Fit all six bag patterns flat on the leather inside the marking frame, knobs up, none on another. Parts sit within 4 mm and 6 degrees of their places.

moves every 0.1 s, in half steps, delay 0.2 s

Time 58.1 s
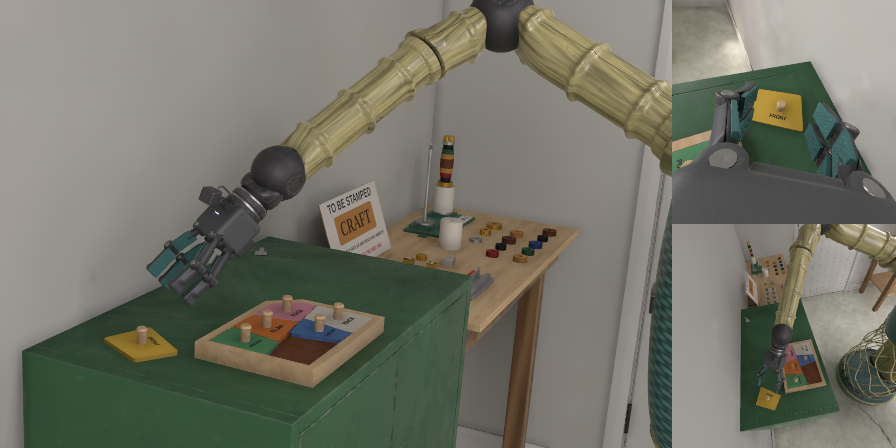C515 R445624625436567462449500586073e572525699

hold
hold
R501498497
hold
R502498499
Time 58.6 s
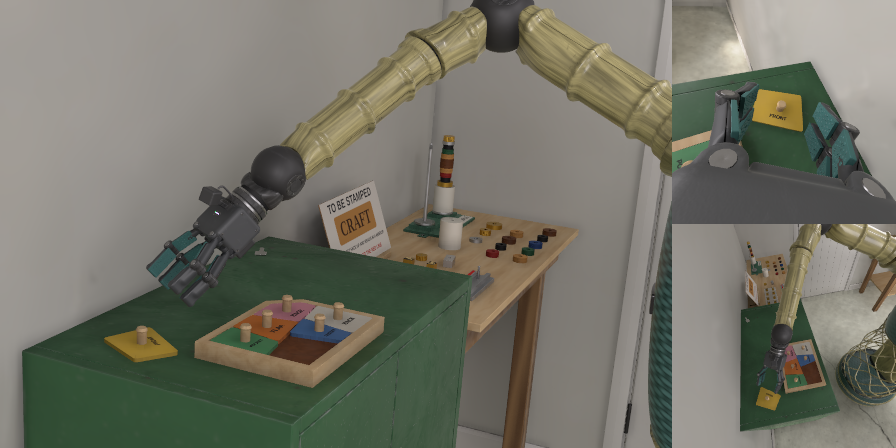C515 R445624624436567462449500586073e572525699

hold
hold
hold
R487510495500500500488
R475522488500500500467
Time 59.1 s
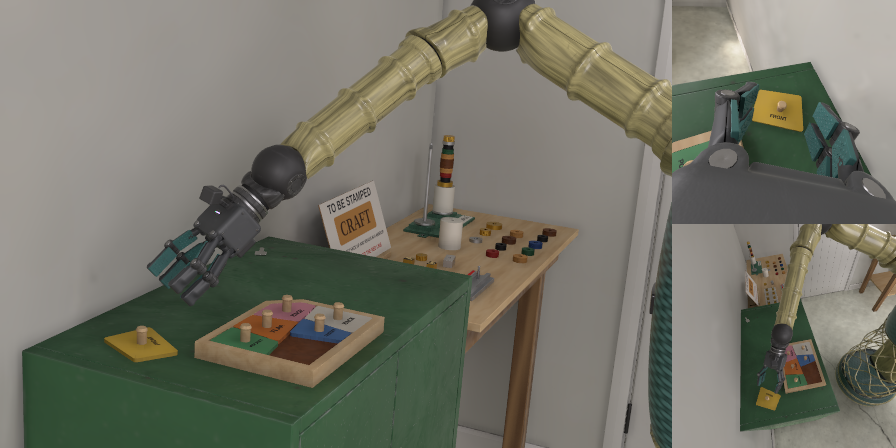C515 R446623624436567462449500586073e572524698

R463540482
R458550478
R462548480
R469538483
R478528486
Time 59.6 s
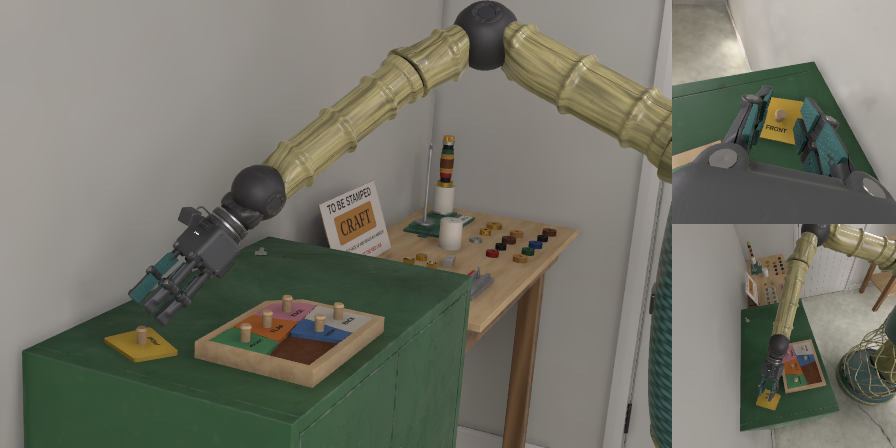C515 R437632620436567462449500586040e565532695

R486520490
R492510496
hold
hold
hold
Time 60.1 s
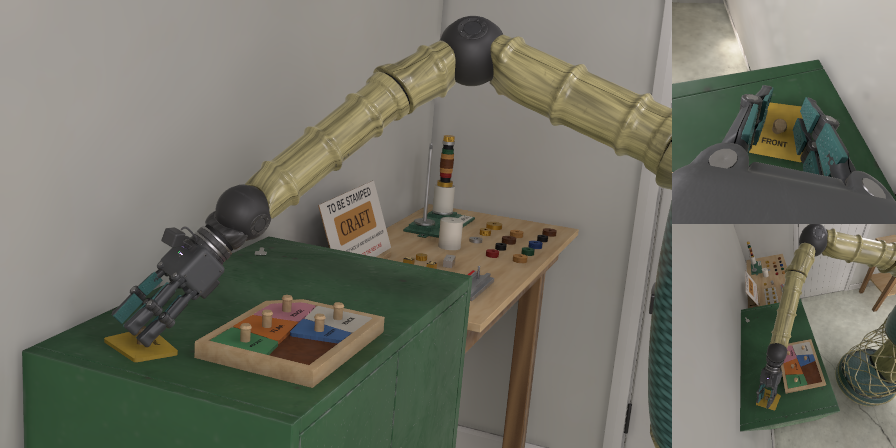C515 R433638618436567462449500586040e560539691

R500500500500498500461
hold
hold
hold
hold
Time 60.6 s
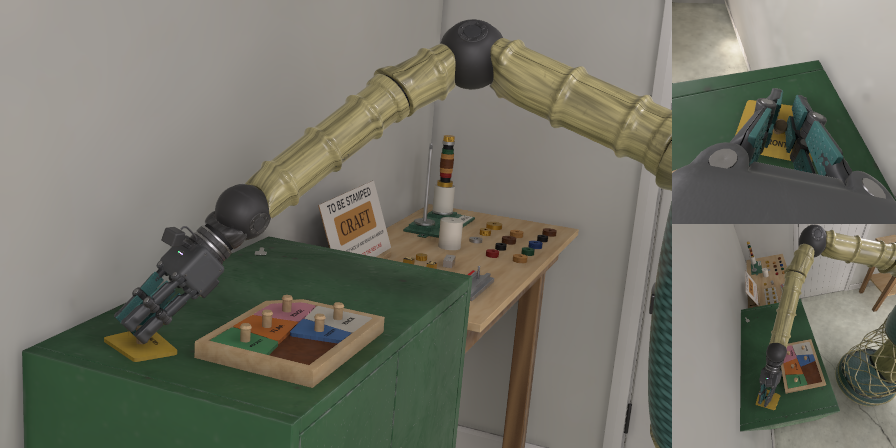C515 R433638618436567462448500586016e560540692

hold
hold
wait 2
R500500500
hold
hold
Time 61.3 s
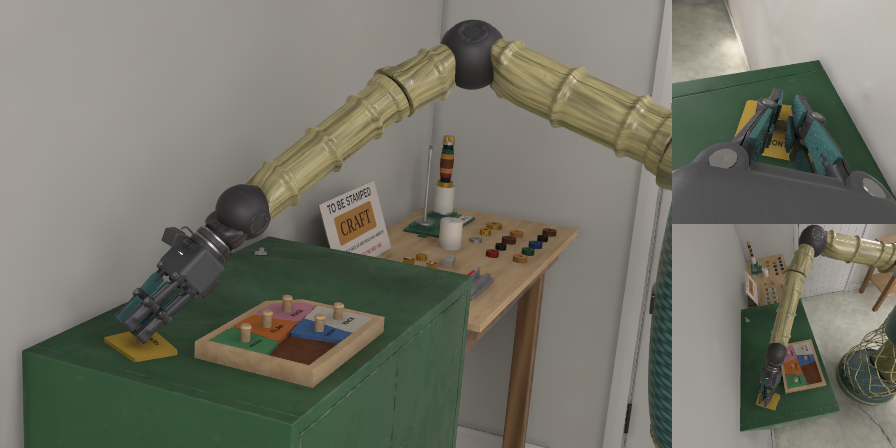C515 R433638618436567462448500586015e560540692

R500480500
R500458500
R509438499500504500500
R516434499500508500500
R520448494501510502500
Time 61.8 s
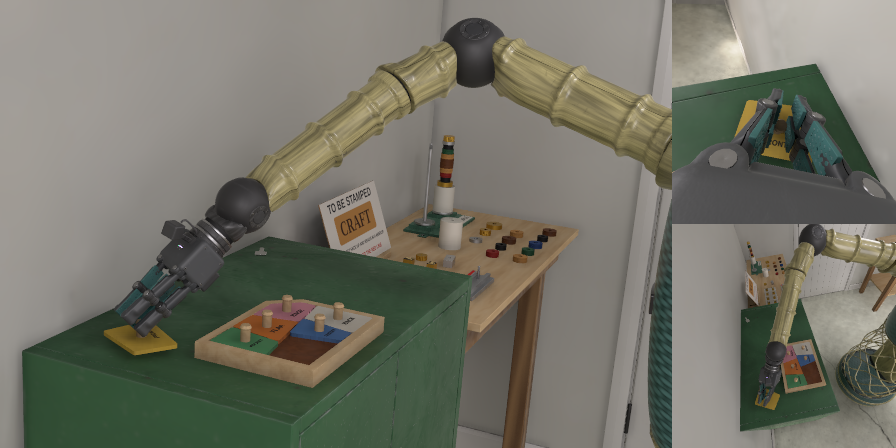C515 R433634618436567462448500586015e561539694

R527476493502512499500e506396425
R529490497502512499500e511442466
R528490498502512499500e515500526
R524490500500514500500e517524549
R535490498500518500500e520536557
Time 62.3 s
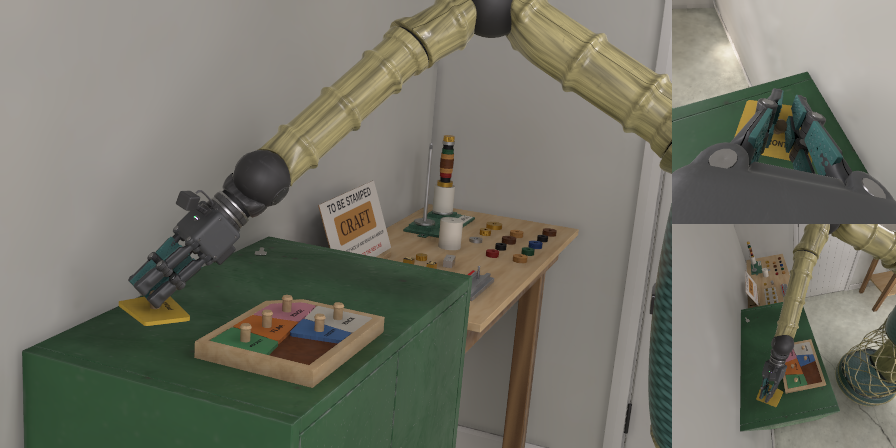C515 R439623617433567468456499590015e565517683

R555490488501526502500e523542562
R571492487502534503500
R574492490502536503500
R575500489502536503500
R574500488502536503500
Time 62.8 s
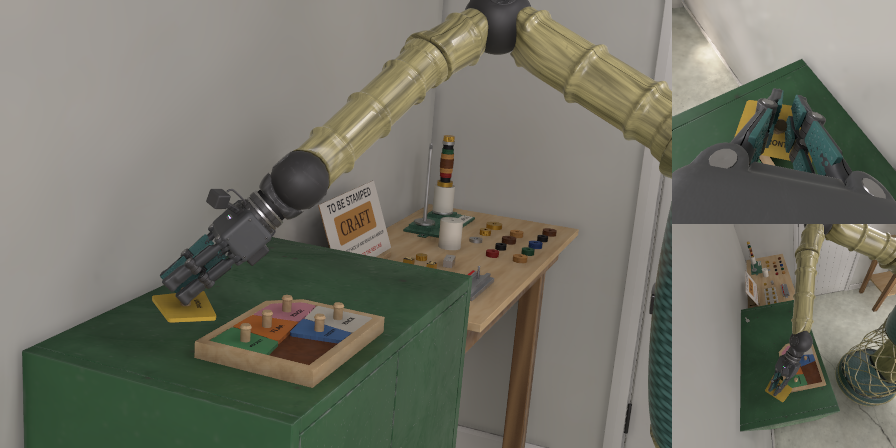C515 R451621616427566484477498597015e570526698

R577500488504538502500
R578500490503538501500
R577504488503538501500
R575506489504538502500
R575510489502536503500
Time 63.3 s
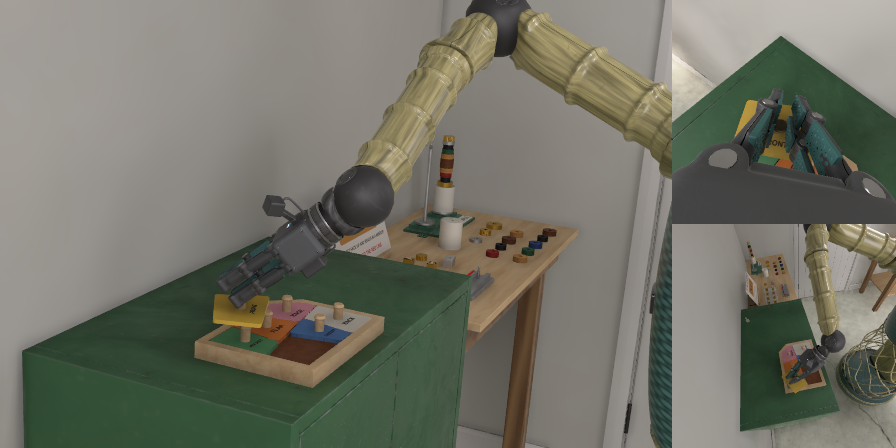C515 R472620613424564511511496599015e570526698

R572520492501534502500
R560530492503530501500
R537538494502520499500
R517536496
R506524501
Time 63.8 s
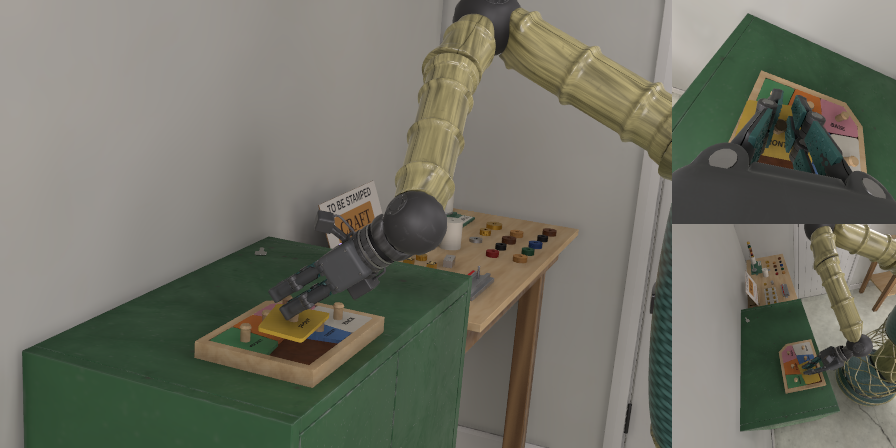C515 R491624611429562535541496591015e564526689

hold
R502502499
R501502497
hold
hold
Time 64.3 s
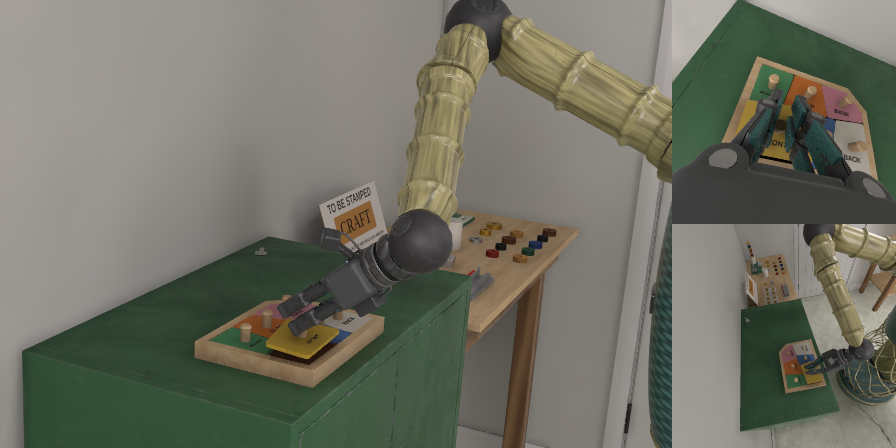C515 R494629611431562537545496589015e561529687

hold
R502500499503502501500
R502504499
R500508500
R501510502
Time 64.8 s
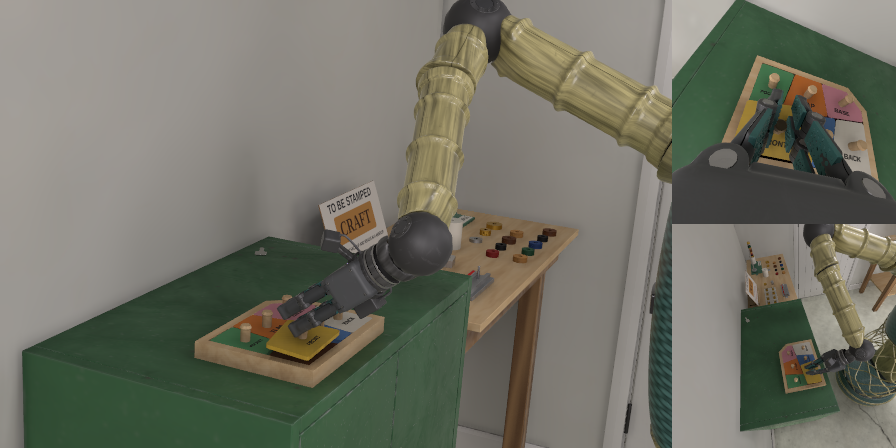C515 R494629610431562539545495589015e560529686

R501508502
R502506499
R501502494
R501500494
R501502497496500498500
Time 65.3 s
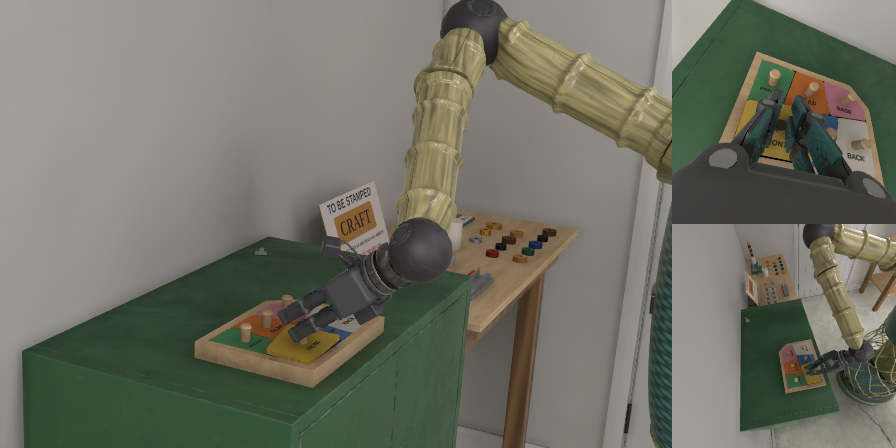C515 R494632610431561539545495589015e559530685

R500506500492500496500
R498508501491500497500
R498508501492500496500
R498506501493500497500
R498504501496500498500
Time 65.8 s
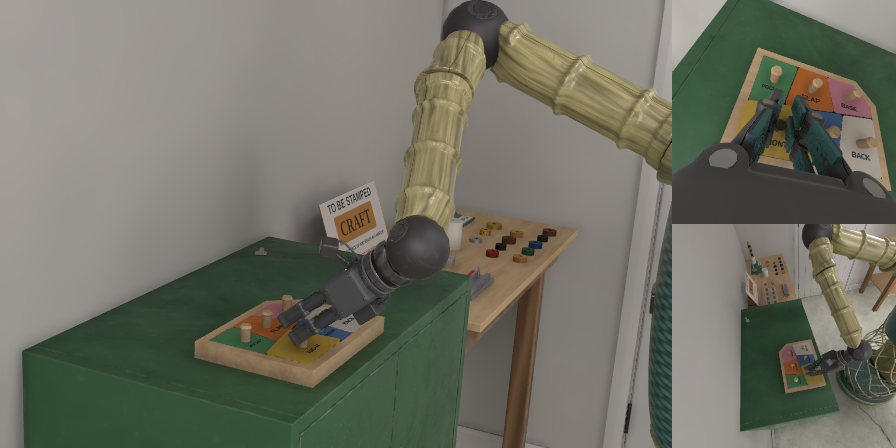C515 R494633611433565536545498589015e560532688

hold
R499502498500500500500
hold
hold
R499502498500500500524
R499500498
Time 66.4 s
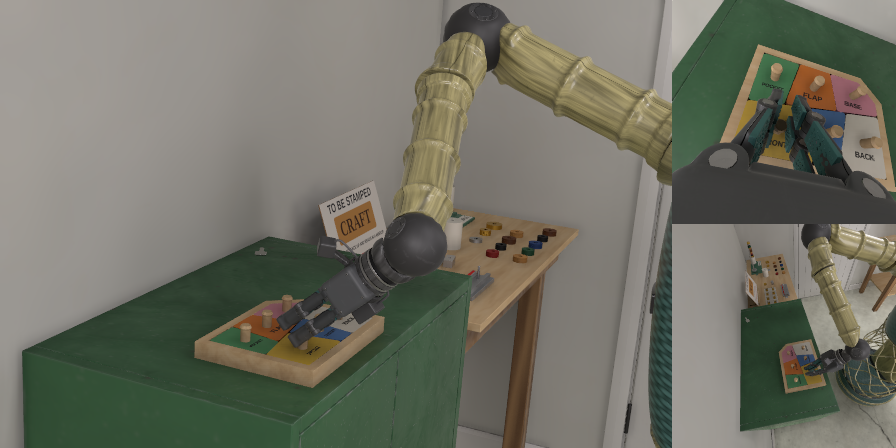C515 R494634611434567534545500589015e561533690

hold
hold
hold
hold
hold
hold
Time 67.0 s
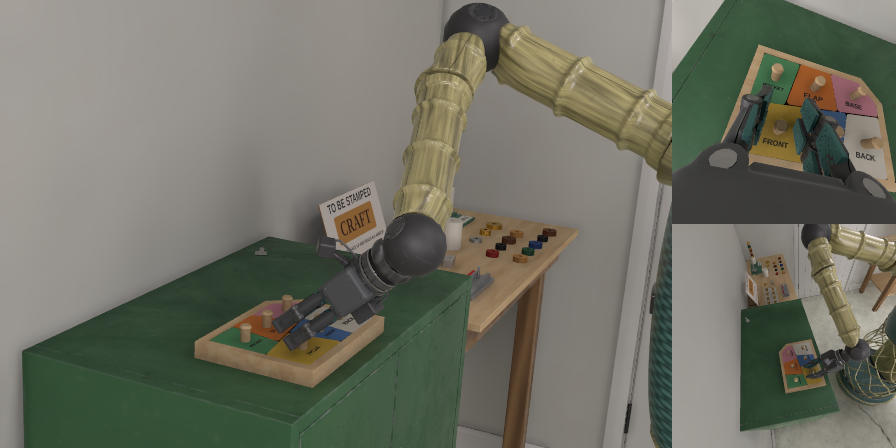C515 R494634611434567534545500589039e561533690

R502482499
R504460499500500500511
R513434498
R521418495500500500540
R531412493
R540416492502500499540
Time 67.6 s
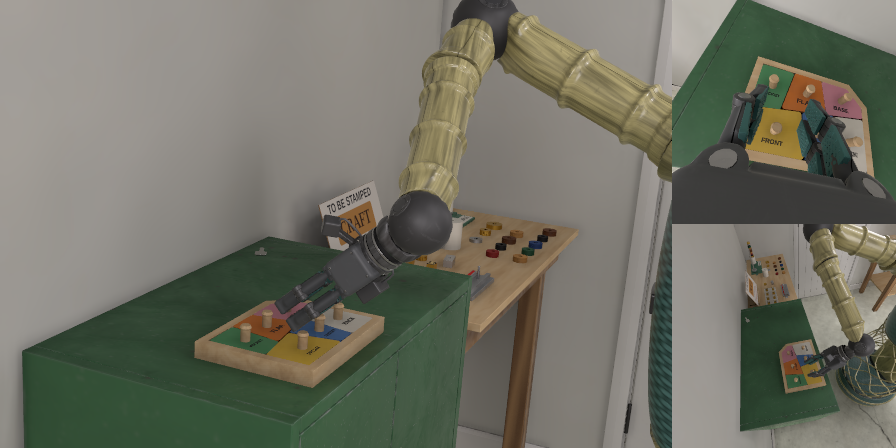C515 R495623610434567533545500589054e564528691

R551420489502500499527
R552428488500500500520
R546446490
R533464494
R515484497
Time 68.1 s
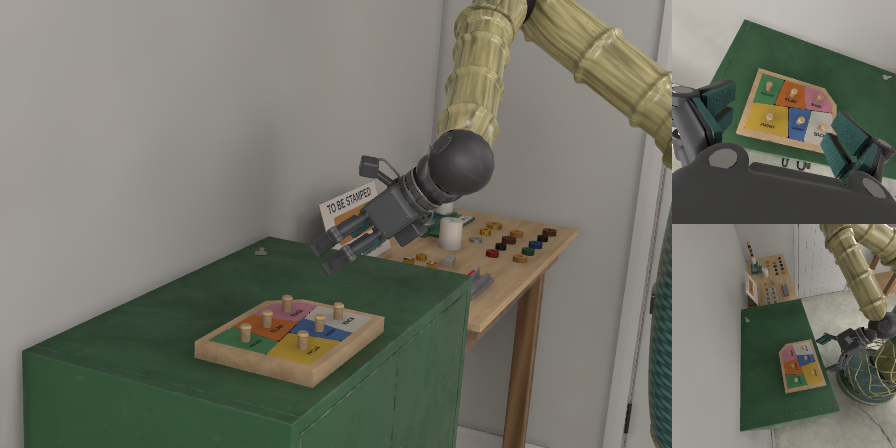C515 R508602608433567533544500590112e575513693

R503496498
hold
hold
hold
hold
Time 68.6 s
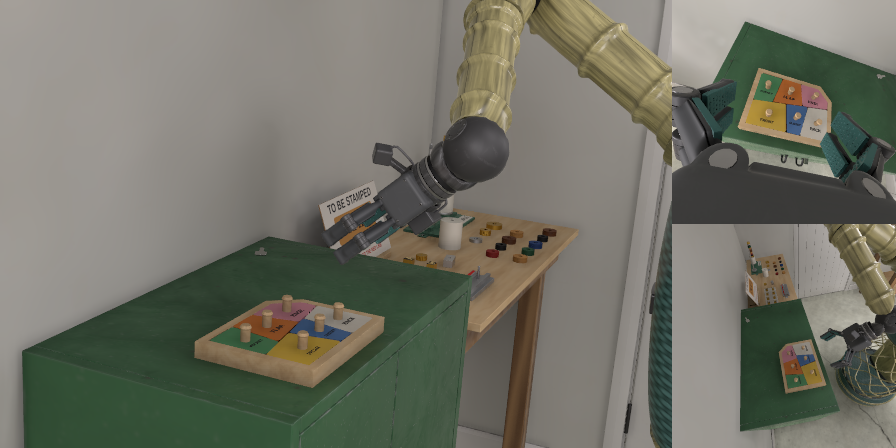C515 R511599607434567533545500589112e578510693

hold
hold
hold
hold
hold
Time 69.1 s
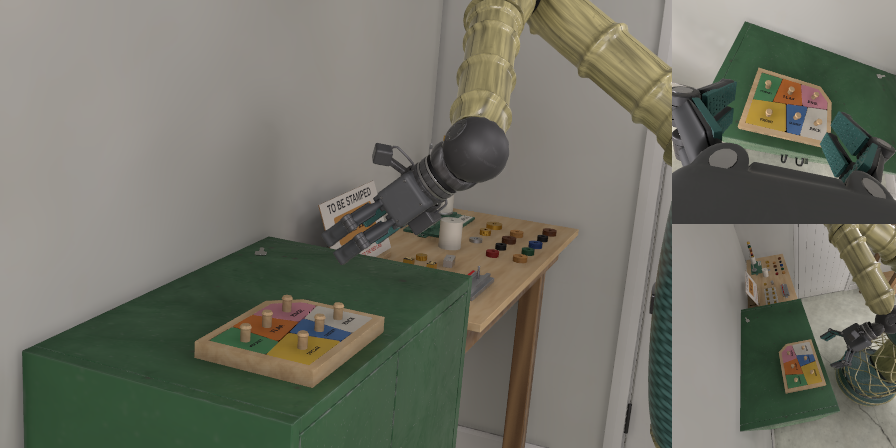C515 R511599607434567533545500589112e578510693

done
